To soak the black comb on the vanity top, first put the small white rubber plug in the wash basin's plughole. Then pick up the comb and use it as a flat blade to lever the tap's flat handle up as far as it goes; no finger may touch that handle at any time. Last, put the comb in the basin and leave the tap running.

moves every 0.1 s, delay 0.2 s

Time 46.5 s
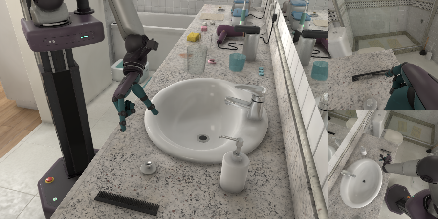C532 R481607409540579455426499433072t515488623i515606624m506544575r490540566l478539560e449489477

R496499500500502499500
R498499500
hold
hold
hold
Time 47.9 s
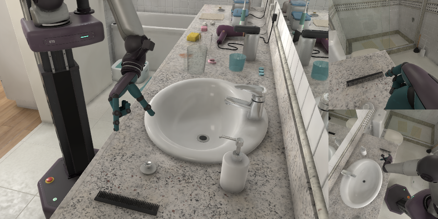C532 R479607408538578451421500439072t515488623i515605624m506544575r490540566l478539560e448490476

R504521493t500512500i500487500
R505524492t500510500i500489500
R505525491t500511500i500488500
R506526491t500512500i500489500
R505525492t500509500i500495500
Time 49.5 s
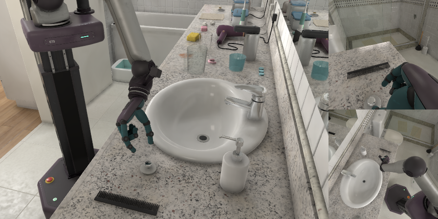C532 R483624402538578451421500439028t515517625i515576625m506544575r490540566l479539560e455506469

R507524490t500507499i500496499m500500499r500500499
R507525489t500499500i500501500m500500501r500500501l500500501
R506522491
R504518493
R502513495
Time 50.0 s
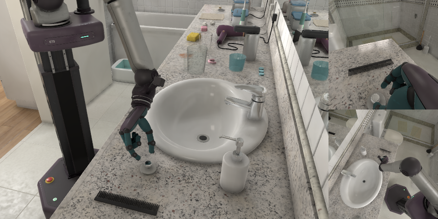C532 R486631399538578450421500439018t515524624i515571625m506544573r490540565l479539559e457513467

R501508497
R500504499
hold
hold
Rt500511500i500489500
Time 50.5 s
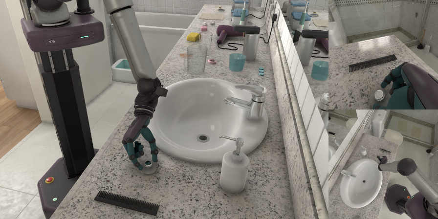C532 R487637397538578450421500439021t515522624i516572625m506544574r490540566l479539560e459519466

hold
Rt500511500i500488500
Rt500501500i500497499
Rt501505498i501494497m500500498r500501498l500500498
Rt501509497i502490496m500500497r500500497l501500497
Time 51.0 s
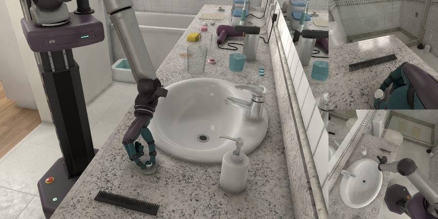C532 R487637397538578450421500439009t515530624i515564626m506544574r490540566l479539560e459519466

R499495500i501491497m500500497r500500497
R499487500t500510497i501491498m500500497r500500497l501501497
R499474502m500500497r500500497
R500459504t501510497m500500497r500500497l500500498
R506456516m500500497r500500497l500500498
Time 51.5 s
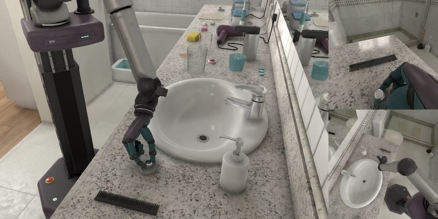C532 R487636397538578450421500439008t515530624i516562625m506544571r490540563l479540556e458518466

R515466533500498500500t502506499i501494499m500500497l500500498
R523482550500497500500t501503499i500497499m500500497r500501498l500501498e510481527
R528493560500496500500t501504499i500496499l500501499e517491530
R530499564500496500500r499502500
R530501566500496500500t501506499m500500501l500500501
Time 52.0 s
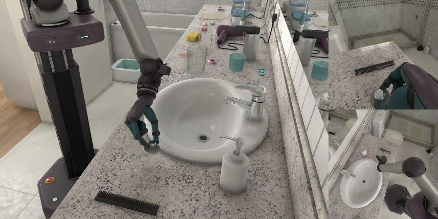C532 R491622405539578451422500437008t515530624i516563625m506544566r490540559l479540553e457506471

R530502566500497500500
R531503567500496500500
R531503567500496500500
R531505566500496500500
R529509564500497500500
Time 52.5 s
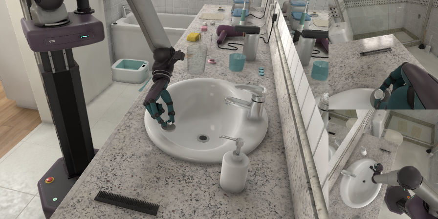C532 R504623432541578453425500434008t515530624i515563625m506544566r490542559l478541553e464506483

R527516559500497500500
R525524554
R522532548
R520538543e520542526
R518542540
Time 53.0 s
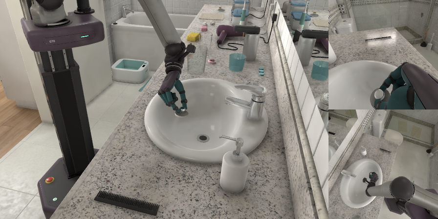C532 R516628457543578455428499430008t515530624i515563625m506544566r490542559l478541553e471512495

R517545538
R516546537
R512538530
R507524519
hold
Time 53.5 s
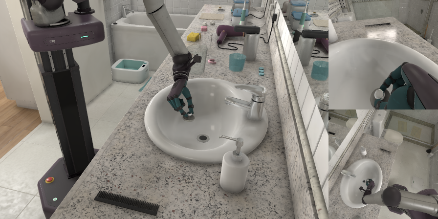C532 R524645473543578455429499430008t515530624i515563625m506544566r490542559l478541553e479530504

hold
hold
hold
R506505497500499500500
R515513493
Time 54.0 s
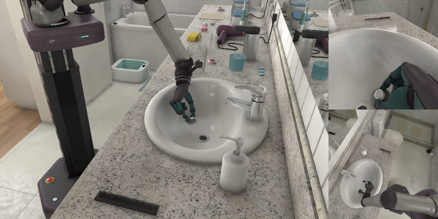C532 R526651478543578455429499430008t515530624i515563625m506544566r490542559l478541553e480537507

R525522489501499500500
R531528486
R528527488501499499500t500506498i501493498
R521524490t500507498i501492498m500501499r500500499l501500499
R512520494t501509498i502491498m500501498r500500498
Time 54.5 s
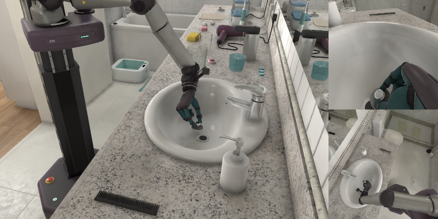C532 R534658475543579456429500429008t515531624i515563625m506544566r490542559l478541553e480546507

R505518497t501510497r500501498l500501498
R501515499i501490497m500500498r500501498
R500511500t502511497
R500506501t502507498i501493498
Rt502505499i501496499m500500501r500500501l501499501
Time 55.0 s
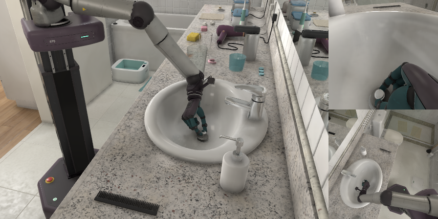C532 R539666472544578457430500429008t514531624i515562625m507545563r490543557l478542551e478560508

Rt501505499m500500502r500499502l501499502
Rm500500503
hold
hold
Rt500503500i500497500r500500501l500500501
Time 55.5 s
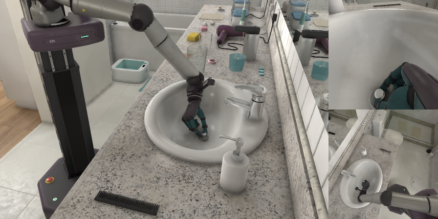C532 R539668473544578457430500429008t515531624i516563625m507545565r490542558l479541553e478562508

Rt499493502i499508502m500500502
Rt500481503i499521502r500500502l501500501
Rt499467501i499534499m500497505r500500503l501499503
Rt500465497i500528497m500498505r500498506l500499504
Rt500476496i501520496m500500506l500500503
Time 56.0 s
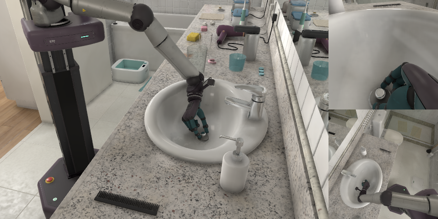C532 R539668473545578457430501429028t515519627i515579628m507544568r490542560l479541554e478562508

Rl500500502
Rt500495499
Rl500500501
Rl500500501
R498493500t501512501i500484500l501499501
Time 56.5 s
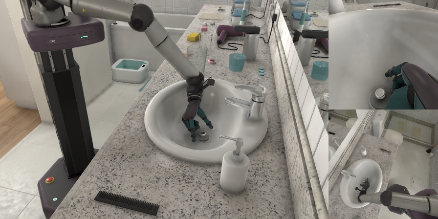C532 R539668473544578457430500429072t515488623i515605624m507544574r490540566l478540558e478562508

R497484501t500514501i500483499
R495470501t500514501i500486494
R490458500500499501500i501487483e505450493
R484448495500498501500i501490485
R476442487501496502500t500500497i500497492
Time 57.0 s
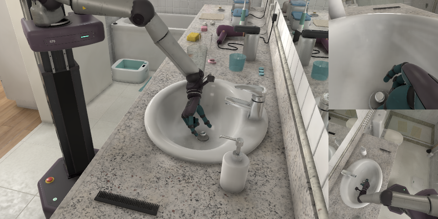C532 R538662473545578457430501429047t515503627i515586620m507544575r490540566l479539559e479557507

R470440479501495502500t501505493i500499498
R466440472502493503500t501511485e486424478
R464446464502493503500t500511484
R463454456502492504500t500505496i500497499m500500499
R463464448502492504500t499500504i500495499m500500497r500501498l500500498
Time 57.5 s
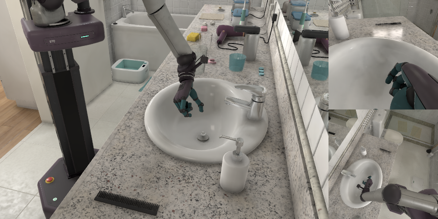C532 R529640466546580461435500424032t516513614i516577608m507544575r490540566l479539559e478528500

R464473441501492504500t500501497i500501500m499500500r500501500l500500501
R464480438501492503500t499500497i500501500l500500501
R465484436502493503500t500501494i499503500
R464486436502493503500t499498502i500499500
R464488435502492503500t500501501i501496499m501500498r500500498l500500498
